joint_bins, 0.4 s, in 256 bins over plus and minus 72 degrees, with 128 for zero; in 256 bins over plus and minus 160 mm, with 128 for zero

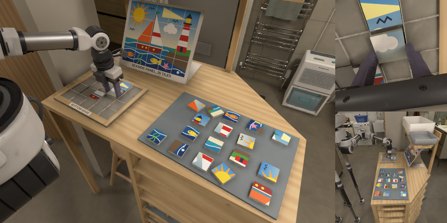R joints -82 98 102 106 86 74 -21, 672 246 30, 5 0 -100, -4 -100 0, 47. Torso joints 629. Base. Camera 222 -266 539, 62 36 -69, 50 -87 -1

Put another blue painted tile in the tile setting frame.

128 128 129 128 129 127 128 145 128 128 128 128
